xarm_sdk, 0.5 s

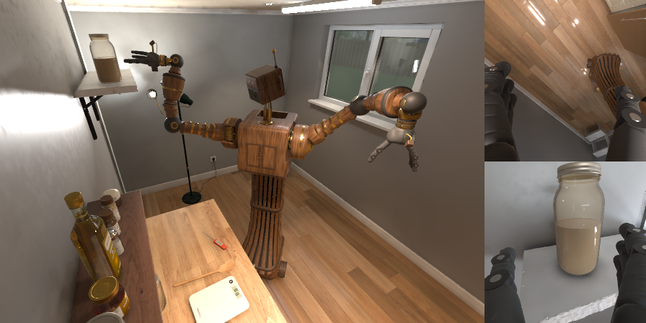R 295 -693 896, 45 -89 8, -89 -44 4, 126, tips 0 -75 145, 23 74 147, 0 74 147, -23 74 147. L 425 602 572, 0 0 -100, 0 -100 0, 126, tips 0 76 145, 23 -74 147, 0 -74 147, -23 -74 147. Camera 1375 310 1034, -82 -29 -50, -33 94 -1
right.set_servo_cartesian([294.8, -692.6, 896.0, 28.1, -84.7, 88.5])
right.set_gripper_position(850)
right.move_thumb(0.0, -75.4, 145.1)
right.move_index(23.0, 73.7, 146.7)
right.move_middle(0.0, 73.7, 146.7)
right.move_ring(-23.0, 73.7, 146.7)
left.set_servo_cartesian([424.7, 601.6, 572.2, -180.0, 0.0, 0.0])
left.set_gripper_position(850)
left.move_thumb(0.0, 75.7, 144.9)
left.move_index(23.0, -74.1, 146.5)
left.move_middle(0.0, -74.1, 146.5)
left.move_ring(-23.0, -74.1, 146.5)

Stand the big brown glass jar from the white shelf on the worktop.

right.set_servo_cartesian([273.7, -709.8, 896.9, 68.4, -89.7, 46.6])
right.move_thumb(0.0, -75.3, 145.1)
right.move_index(23.0, 73.6, 146.8)
right.move_middle(0.0, 73.6, 146.8)
right.move_ring(-23.0, 73.6, 146.8)
left.set_servo_cartesian([424.8, 601.5, 572.3, -180.0, 0.0, 0.0])
